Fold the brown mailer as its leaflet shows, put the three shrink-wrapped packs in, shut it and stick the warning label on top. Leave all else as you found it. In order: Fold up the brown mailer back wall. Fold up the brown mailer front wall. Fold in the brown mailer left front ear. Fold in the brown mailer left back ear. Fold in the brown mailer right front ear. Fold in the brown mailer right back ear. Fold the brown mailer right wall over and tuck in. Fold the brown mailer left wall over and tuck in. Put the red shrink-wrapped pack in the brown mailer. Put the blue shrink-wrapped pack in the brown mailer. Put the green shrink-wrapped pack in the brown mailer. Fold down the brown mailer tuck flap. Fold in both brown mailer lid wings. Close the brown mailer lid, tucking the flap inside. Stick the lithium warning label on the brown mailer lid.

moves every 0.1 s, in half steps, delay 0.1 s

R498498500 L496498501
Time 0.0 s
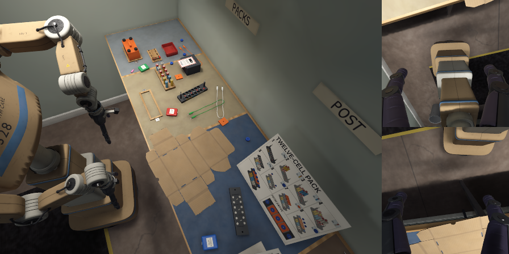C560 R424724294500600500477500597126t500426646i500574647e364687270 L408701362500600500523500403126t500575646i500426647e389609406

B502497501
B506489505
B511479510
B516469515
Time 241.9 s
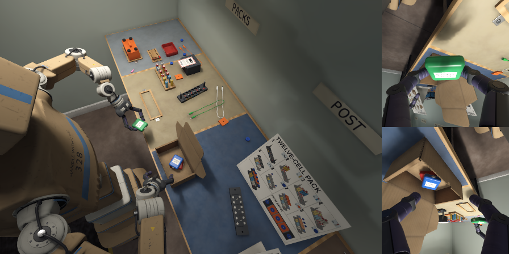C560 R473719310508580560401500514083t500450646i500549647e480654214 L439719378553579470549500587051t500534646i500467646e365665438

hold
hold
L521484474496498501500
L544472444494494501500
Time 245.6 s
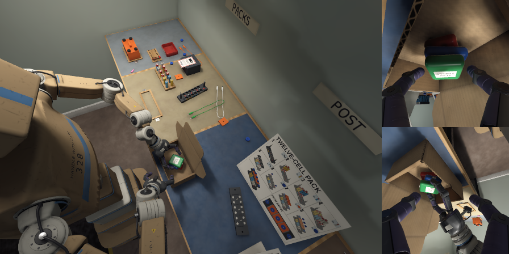C560 R473719309508580560401500514083t500450646i500549647e481654215 L488739336556579475541500591073t500546646i500455647e413674396

hold
L496488501t500505500i500495500
L494476499
L485456496
L473440490i500498500
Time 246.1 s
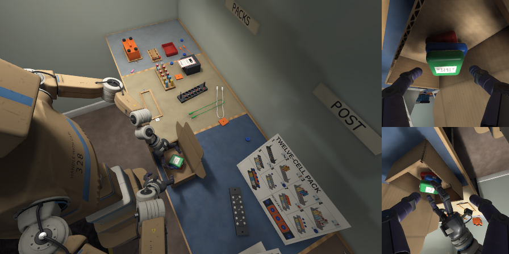C560 R473719309508580560401500514083t500450646i500549647e481654215 L488736335556579475541500591081t500550646i500452647e413673397

L459434483
L448434482
L438452501500502500500
L433474529500504502500
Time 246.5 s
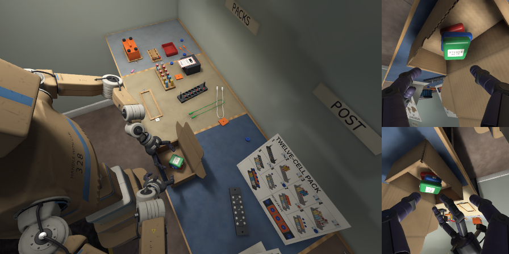C560 R473719309508580560401500514083t500450646i500549647e481654214 L479723332557578475541500591083t500550646i500451647e414670399

L425488564500504502500
L415490591500506502500
L406492611500506502500
L406494620500506502500
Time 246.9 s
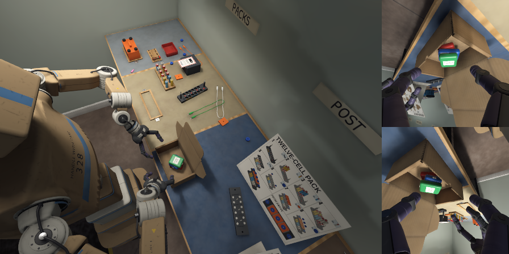C560 R473719309508580560401500514083t500450646i500549647e481654215 L462720347556579473544500590083t500550646i500451647e405670413

L406496624501508504500
L415494615501508504500e365466588
L432496593500506502500
L449496570500504500500
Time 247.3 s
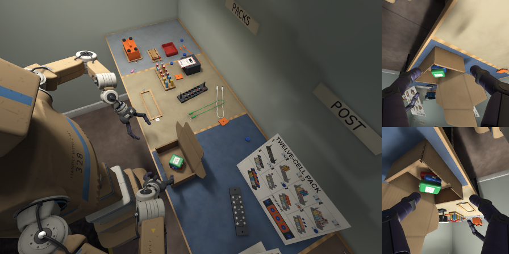C560 R473719309508580560401500514083t500450646i500549647e480654214 L444719372553580471548500588083t500550646i500450647e378666434

L472496536
L488498511500502502500
hold
hold
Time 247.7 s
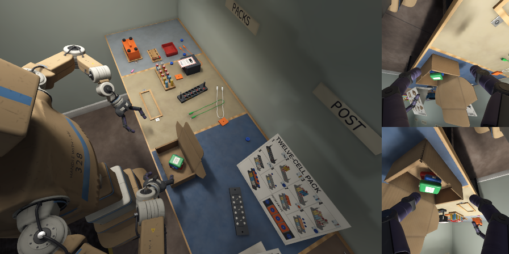C560 R473719309508580560401500514083t500450646i500549647e480654214 L438719379552580470550500587083t500550646i500450647e365662439

hold
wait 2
L499498496
hold
hold
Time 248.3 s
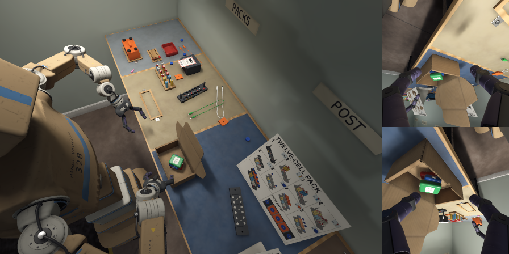C560 R473719309508580560401500514083t500450646i500549647e480654214 L438719379552580470550500587083t500550646i500450647e365662439

L498498500
hold
B501496500
B502483499
B504468498
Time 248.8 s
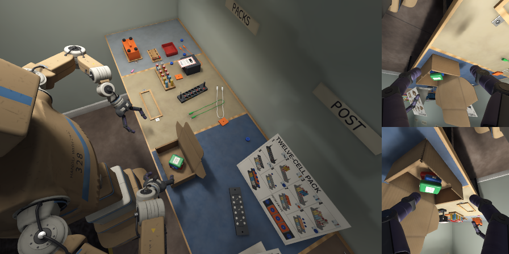C560 R473719309508580560401500514083t500450646i500549647e481654214 L439719379552580470550500587083t500550646i500450647e366662439

B506459498
B506457498
B505463498
B503479498
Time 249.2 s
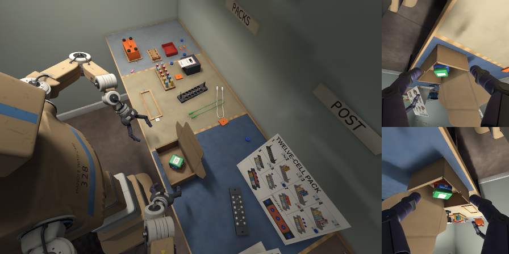C560 R483719294508580560401500514083t500450646i500549647e489654199 L449719364552580470550500586083t500550646i500450647e376663425

hold
hold
hold
hold
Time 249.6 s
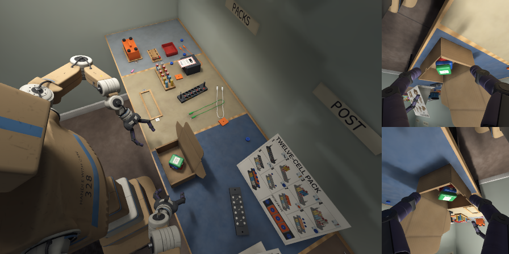C560 R485719290509580560401500514083t500450646i500549647e493654196 L451719360552580470550500586083t500550646i500450647e378662421

hold
R528476512511488502500t500513500i500488500 L511496512490498492500
R559452531519476504500 L524496531479498480500
R585432545528466506500i500488500 L534494547470496470500
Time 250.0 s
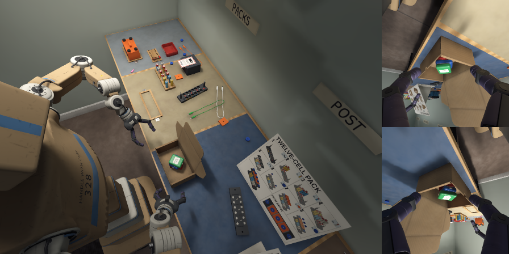C560 R488717291506578562401499511078t500453646i500547647e492653194 L453719360553578467550502587083t500550646i500450647e376663422

R599422550534460506500t500508500i500488500 L544492555466496463500
R603420551537458508500t500511500i500488500 L550490560464496461500
R601422550537458508500t500512500i500488500 L550492560464494461500
R590430548532464507500t500502499i500497499 L547492557464494461500
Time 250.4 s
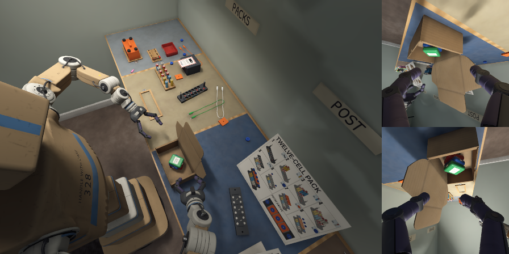C560 R507702302483562577402495482048t500467646i500532647e495650199 L462717371570554453550511586083t500550646i500450647e362665421

R577438545528470506500t500502500i500498500 L541492552466494463500
R554452534521478503500t500505499i500494498e521462610 L533494543472496470500
R527470524513488501500t500515497i500481495e509474572 L526496533478496477500
R505490521t500501500i500499500e501496547 L516494517486496485500
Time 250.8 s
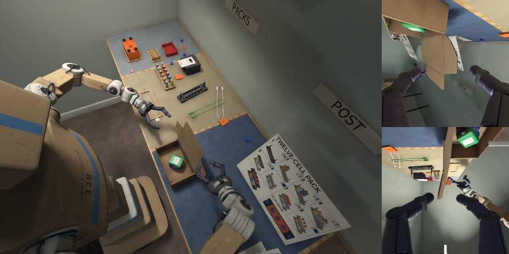C560 R524689313461544581409496458035t500474646i500525646e501643223 L472715382581522446551519584083t500550646i500450647e363673418

R490506525t500503500i500497500 L505494503
R479518534t500496502i500506503
R476522539
R478518536i500503501
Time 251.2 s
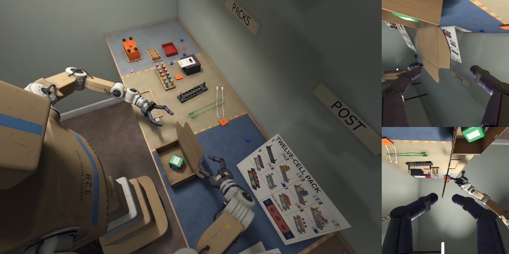C560 R523690319459542581410497456023t500479645i500519646e501644230 L474715385583513446551520584083t500550646i500450647e364676416

R482516527
R489508515
R493500506502500500500
R496498499
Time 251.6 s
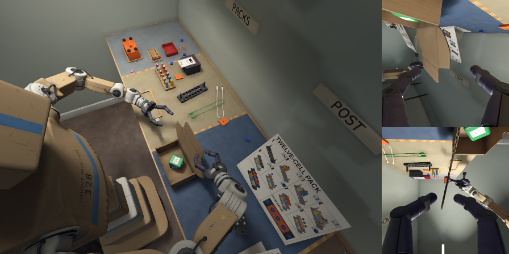C560 R520693325459542581410497456028t500477646i500522647e501647233 L475715385583513446551520584083t500550646i500450647e364676416

hold
hold
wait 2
R497496495
hold
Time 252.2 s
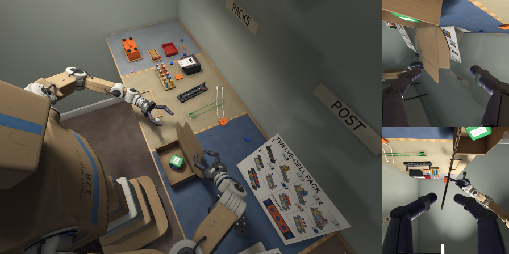C560 R519694326459542581410497456028t500477646i500522647e500647233 L475715385583513446551520584083t500550646i500450647e364676416

hold
R497498497
L500496498
Rt500506500i500495500
hold
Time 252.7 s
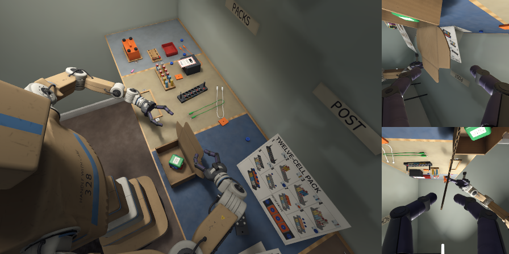C560 R519694326459542581410497456028t500478646i500522647e501647233 L475715385583513446551520584083t500550646i500450647e364676416

Rt500506500i500495500
Rt500506500i500495500
Rt500506500i500495500
Rt500506500i500495500
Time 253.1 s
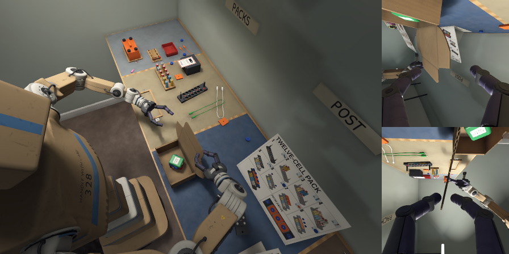C560 R519694326459542581410497456013t500486646i500516647e500647233 L475715385583513446551520584083t500550646i500450647e365676416

Rt500506500i500495500
Rt500506500i500495500
Ri500495500
Rt500501500i500497500
